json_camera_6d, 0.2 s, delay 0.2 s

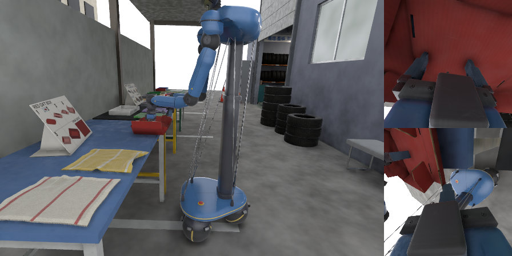R -198 -99 1824, -10 88 -45, -3 45 89, 0. L -301 12 1534, -3 97 26, 4 -26 97, 94. Base. Camera 1232, 3 -97 -26
{"right": {"position": [-0.198, -0.099, 1.824], "rotation": [-0.994, -0.105, 0.023, -0.028, 0.454, 0.891], "gripper": 0.000}, "left": {"position": [-0.301, 0.012, 1.534], "rotation": [-0.999, -0.039, 0.027, 0.036, -0.258, 0.965], "gripper": 0.094}, "base": [0.000, 0.000, 0.000]}

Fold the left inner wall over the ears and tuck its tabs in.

{"right": {"position": [-0.224, -0.104, 1.796], "rotation": [-0.996, -0.083, 0.027, -0.023, 0.544, 0.838], "gripper": 0.000}, "left": {"position": [-0.300, 0.025, 1.536], "rotation": [-0.999, -0.035, 0.028, 0.036, -0.258, 0.965], "gripper": 0.094}, "base": [0.000, 0.000, 0.000]}
